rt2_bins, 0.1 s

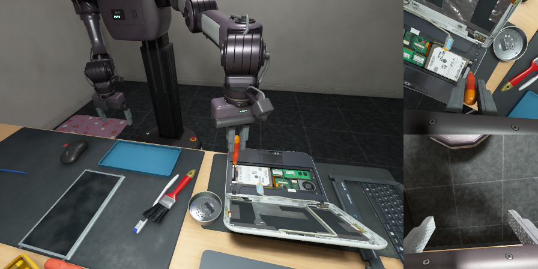R 442 32 770, 0 0 -100, 0 100 0, 110. L 657 537 904, 5 2 -100, 42 -91 0, 17. Camera 1023 550 1227, -75 -20 -63, -23 97 -4

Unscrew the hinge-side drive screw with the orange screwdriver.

0 128 128 128 128 128 128 0 128 128 128 128 128 128 254
